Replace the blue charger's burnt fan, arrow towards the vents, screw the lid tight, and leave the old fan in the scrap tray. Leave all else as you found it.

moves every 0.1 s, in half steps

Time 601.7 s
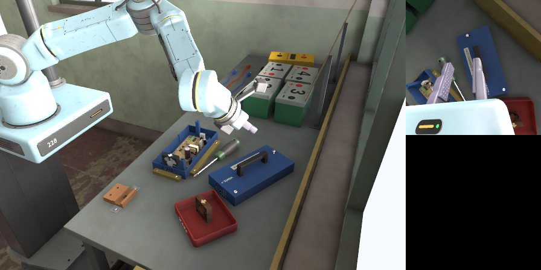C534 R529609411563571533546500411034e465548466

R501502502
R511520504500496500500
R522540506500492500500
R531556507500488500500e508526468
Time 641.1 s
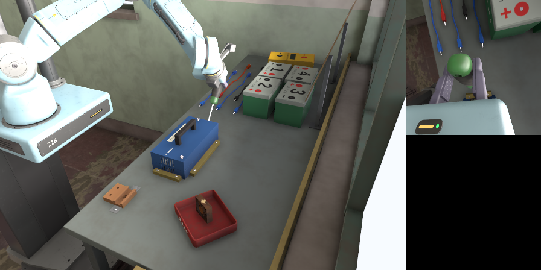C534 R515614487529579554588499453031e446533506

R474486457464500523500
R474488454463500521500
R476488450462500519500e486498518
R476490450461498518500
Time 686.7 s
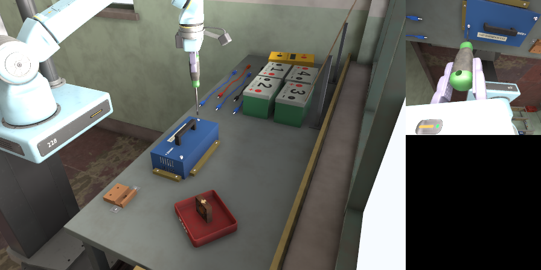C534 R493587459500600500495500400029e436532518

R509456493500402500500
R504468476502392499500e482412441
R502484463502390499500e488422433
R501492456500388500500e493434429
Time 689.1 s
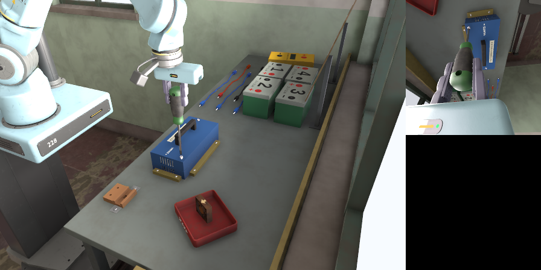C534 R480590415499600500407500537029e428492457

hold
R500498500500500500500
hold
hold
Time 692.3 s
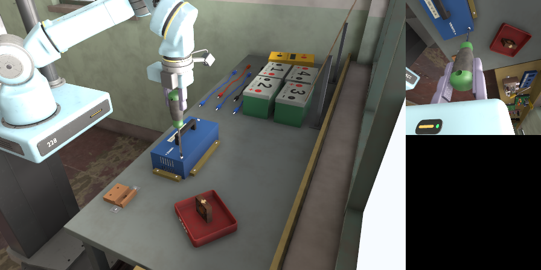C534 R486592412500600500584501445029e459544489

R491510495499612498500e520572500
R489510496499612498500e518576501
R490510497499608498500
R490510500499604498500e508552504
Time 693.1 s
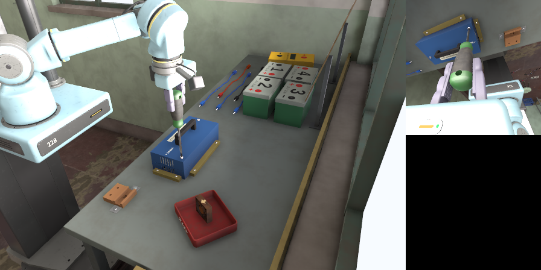C534 R481592411500600500444501417029e462559490

R492510509499600498500e497510512
R495510509499600498500e497510512
R499510511498598501500e497510512
R501510512498596501500e497510512
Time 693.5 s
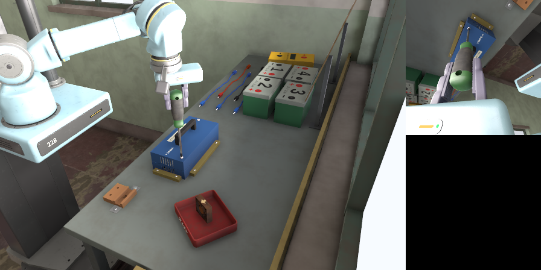C534 R480592414500600500401500486029e462559492

R503510510498594501500e497510512
R501510507500574500500e497508510
R500510503500538500500
hold
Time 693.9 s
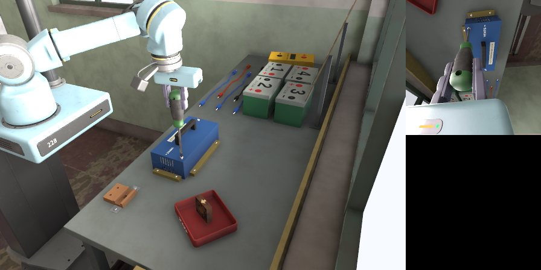C534 R480592416501600500407501536029e461560494

R502510499
hold
R500504500
R500490500
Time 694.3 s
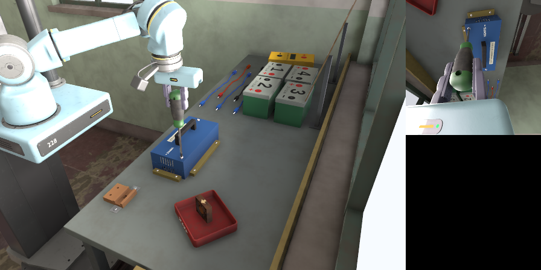C534 R480592416500600500407500537029e461560494

R502484496500474503500
R497488490500426500500
R496498485502394499500
R500500487500384500500
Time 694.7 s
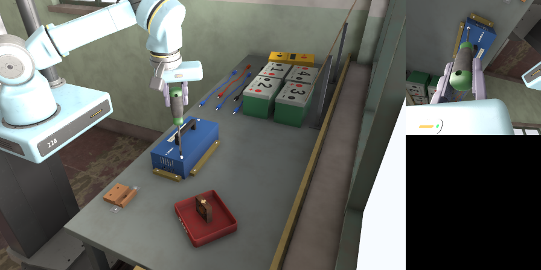C534 R480590413500600500402500479029e459550493

R505498486500384500500
R506498485502382499500
R506500488500382497500
R511500494499384498500
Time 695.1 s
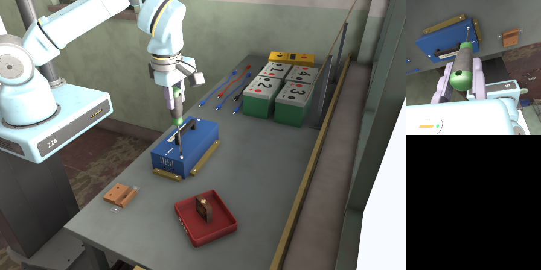C534 R481590411501600500446500416029e455534489

R515500496500382500500
R513500497500384500500e473430465
R514498502500382500500
R514498505500382500500
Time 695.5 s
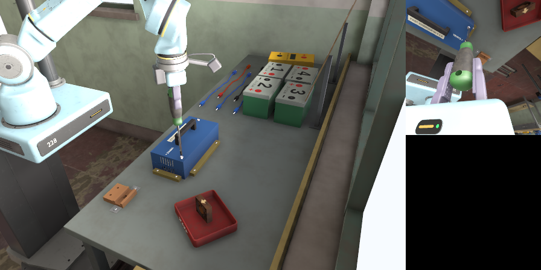C534 R484590411501600500543500409029e449520483

R512500506500382500500
R512500509500382500500
R509498511500384500500e469450461
R505500514500382500500e468452459
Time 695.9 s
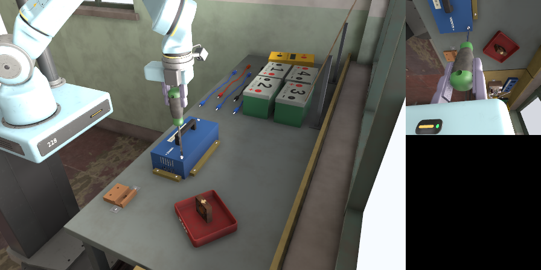C534 R487590413500600500597500477029e443509475

R500498513500384500500e469458463
R498500514500382500500e469462463
R497500512500384500500e471466462
R494498512500382500500e469468463
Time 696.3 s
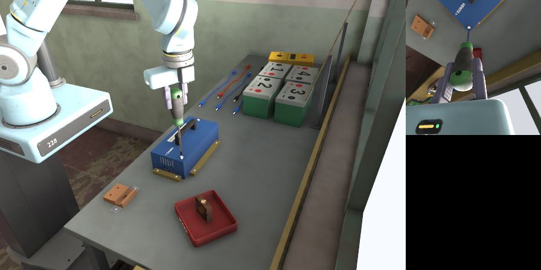C534 R486591415500600501585500553029e436500467

R491498512500384500500e470470465
R489500509500384500500e472472464
R486500505500388500500e473476465
R487500503500394500500e479482476
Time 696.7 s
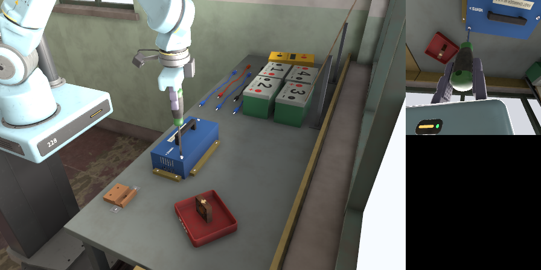C534 R483590417499600500503500600029e430494459

R488500501500402500500e487490490
R490500500500406500500e490494497
R490500497500408500500e494496499
R491500495500406500500e494496499
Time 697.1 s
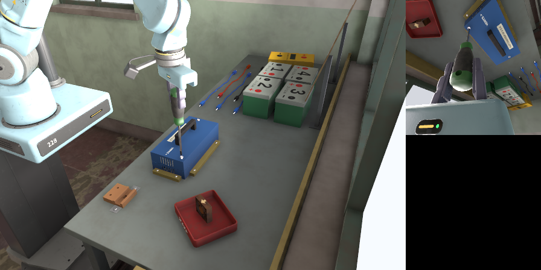C534 R481591417499600500436500576029e428492457

R491500492500406500500e495496496
R491500489502416499500e496496495
R494500492502452499500
R499500498500484500500
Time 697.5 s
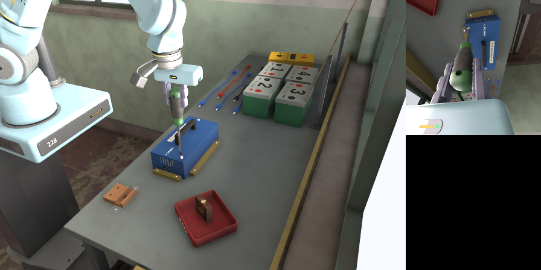C534 R480591415500600500407500537029e427492456

hold
hold
R503502500500500500500
R504506502e507506509
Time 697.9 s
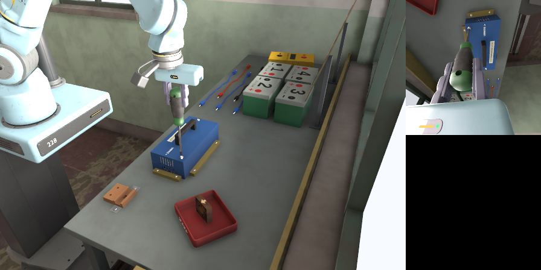C534 R480591416500600500407500537029e428492456

R502512503e511510514
R500518503500506500500e514510515
R504512505500548500500e518514526
R507510509500594500500e523522543
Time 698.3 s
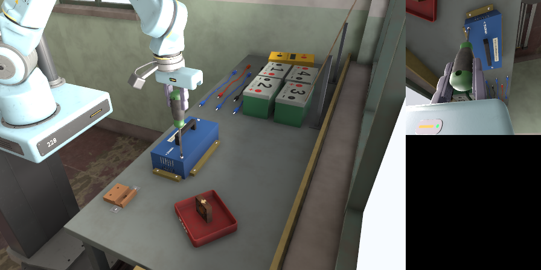C534 R481592416500600500419500559029e430494460

R513510513498616501500e529530551
R512510509500620500500e533534553
R513510507500620500500e536540550
R515510503501620502500
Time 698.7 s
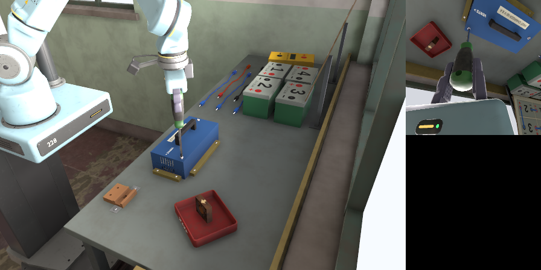C534 R483592418500600499484501599029e436501471

R516510501501618502500
R514510495503620500500
R509510495502620499500
R510510497500618500500
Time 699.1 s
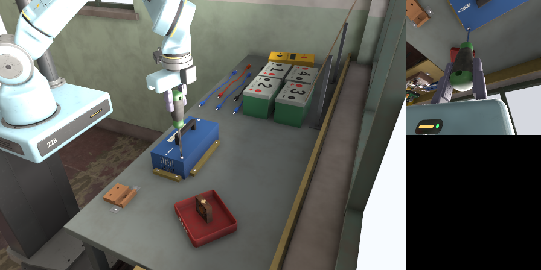C534 R486592416500600499576500565029e444512481

R509510493501618502500
R507510489503616500500
R501510489503606498500e529550508
R500510490503594498500e520536502
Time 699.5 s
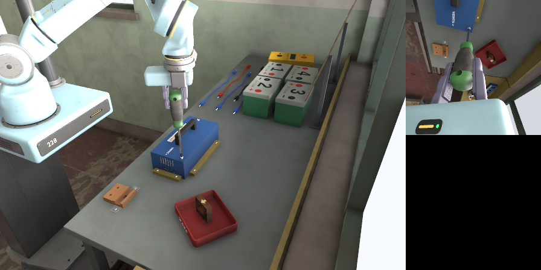C534 R486592414500600500599500489029e451524486

R499510493502594499500e521540504
R498510491502606499500e524554512
R495510491502616499500e527566512
R491510495500620497500
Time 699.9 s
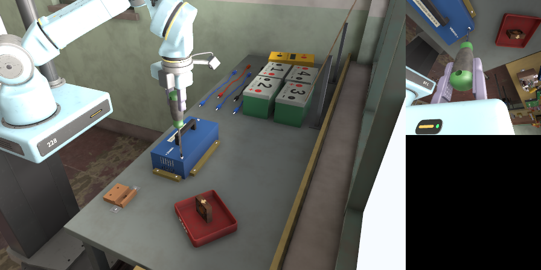C534 R485592411499600500561501421029e456535488

R489510496500618497500
R488510497500622497500
R487510500500622497500
R488510504499622498500
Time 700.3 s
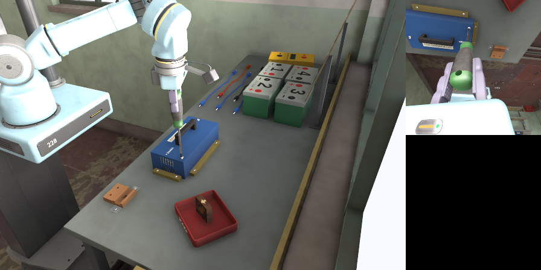C534 R483592411500600500487500401029e460548489

R488510507499616498500
R492510509499610498500
R493510508500602500500e505542509
R496510508500598500500e500520510
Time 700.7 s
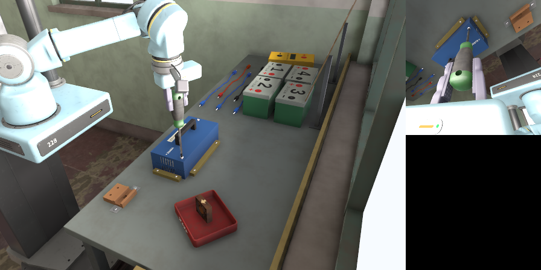C534 R480592413500600500413500450029e462559491

R497510510500598500500e499514511
R500510513498596501500e497512512
R503510513498596501500e495508516
R501510512500592500500e497508510
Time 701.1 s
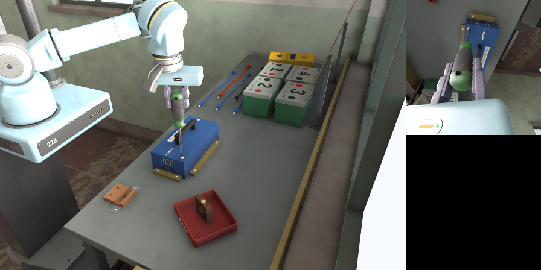C534 R480592415500600499402500519029e461560493

R502510506500560500500e500506503
hold
hold
hold
R500496500
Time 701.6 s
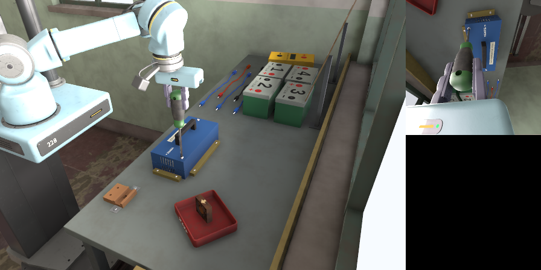C534 R480592416500600499407500536029e461560494

R500486500500494500500
R496484495500452500500
R494494489500406500500
R499500486500386500500
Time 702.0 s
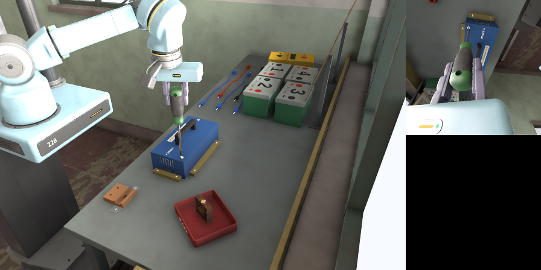C534 R480590415500600499400500501029e459552494

R502500486500382500500
R506498488500382500500
R507498487502382499500
R510500490500382500500
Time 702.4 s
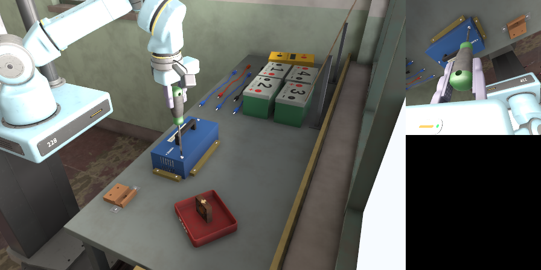C534 R481590412501600500437500422029e456536490

R511500491500382500500
R513500497500384500500e474430467
R514498499500384500500
R514498502500382500500
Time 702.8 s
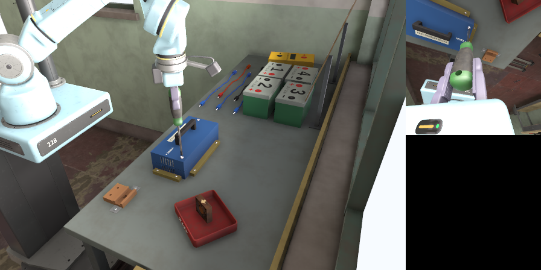C534 R484590411501600500522500402029e450522484

R512500506500384500500
R511500507500382500500
R510498510500382500500e469448461
R509498511500382500500e468450459
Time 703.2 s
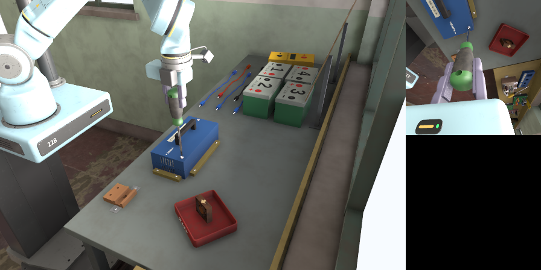C534 R486591412501600500585500447029e444510476

R504498512500384500500e471458462
R501500514500384500500e470462465
R498500514500382500500e469464463
R494500512500382500500e471466462
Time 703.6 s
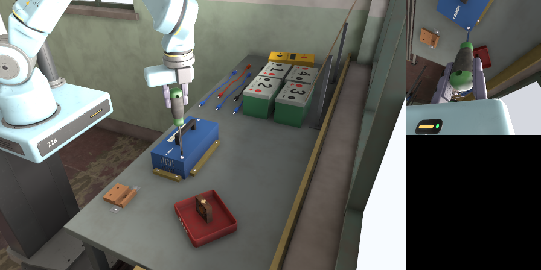C534 R487591415500600501591500542029e437501468

R491500512500382500500e471468462
R490500510500384500500e472472464
R489500506500384500500e472474464
R490500503500392500500
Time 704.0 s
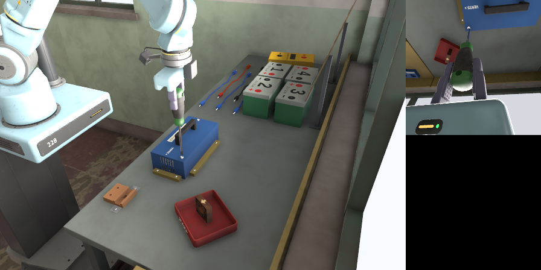C534 R484591417499600500523500597029e431495460

R487498503499398498500
R486500501499402498500
R489500499500404500500
R491500495500408500500
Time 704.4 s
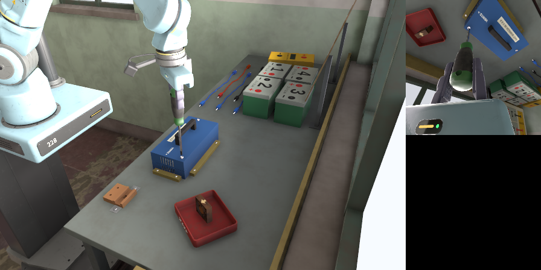C534 R482591417500600500450500587029e428492457

R491500492500406500500
R491500492500406500500
R495500494500430500500
R499498498500470500500
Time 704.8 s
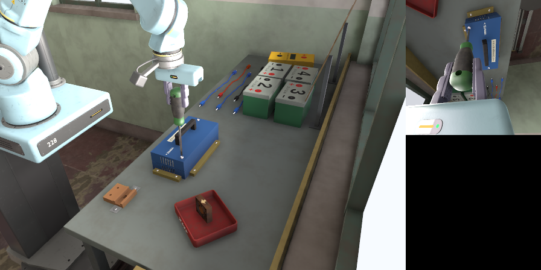C534 R480591416500600499410500543029e427492456

hold
hold
R500502500500500500500
R500512500e511510511
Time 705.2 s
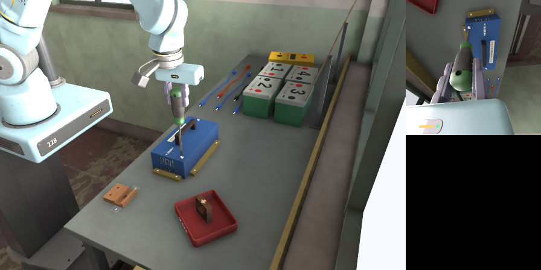C534 R480591416500600499407500537029e427492456

R500522500500508500500e522518521
R504518505500550500500
R506510508500594500500
R510510510500614500500
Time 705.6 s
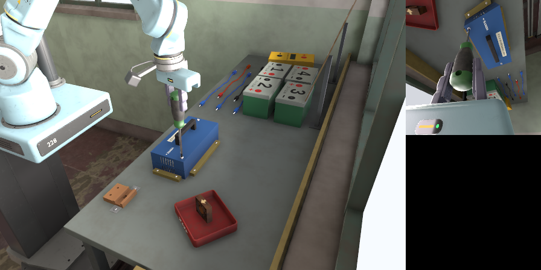C534 R481593417500600500426500568029e432496463

R515510509500618503500
R516510505500618503500e537540547
R516510501501620502500
R513510500500620500500
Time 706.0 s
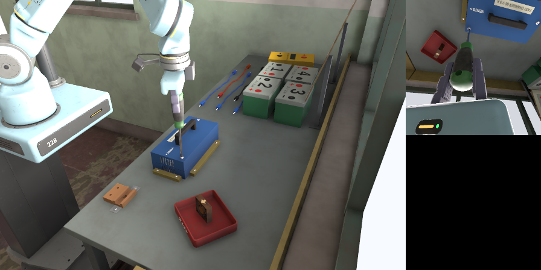C534 R484593417500600500518500598029e439503474

R512510499500618500500
R512510496500618500500
R510510490503618500500
R509510488503622500500
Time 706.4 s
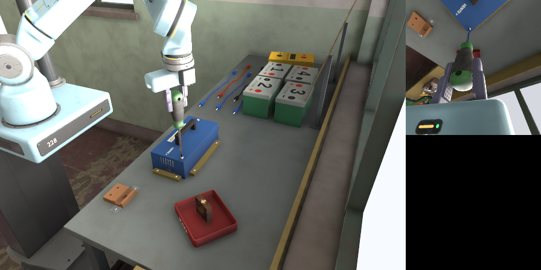C534 R486593415500600500588500548029e446515482

R505510491500620500500
R504510492500606500500e528554516
R500510490502596499500e521538504
R500510490502594499500e521540504
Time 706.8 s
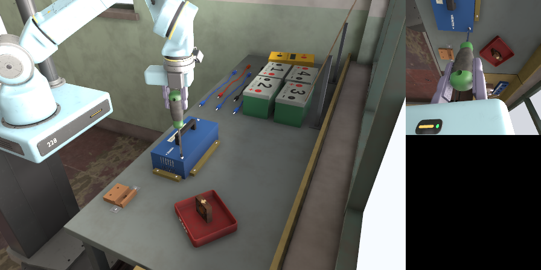C534 R486593413500600500596500472029e452526486

R497510490502606499500
R494510489502614499500
R488510491500620497500
R489510496499620498500
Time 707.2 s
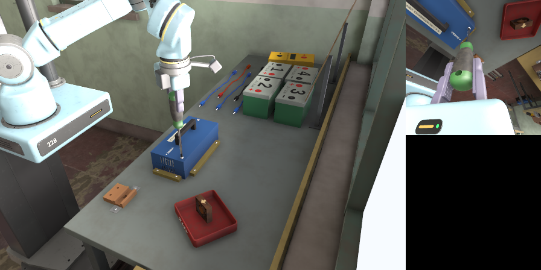C534 R484593411500600501541501409029e457538488

R487510500499620498500
R488510501499618498500
R488510504499620498500
R491510505500618500500
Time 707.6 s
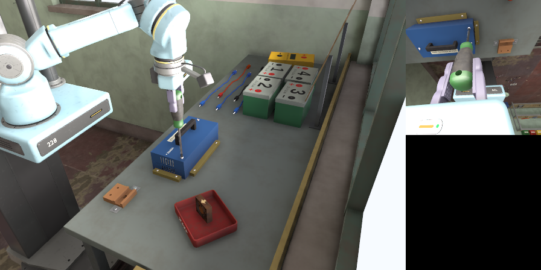C534 R482593411500600500455500411029e461552490

R491510507499610498500
R492510509499602498500e505546509
R497510510498600501500e500524510
R499510511498596501500e497510512
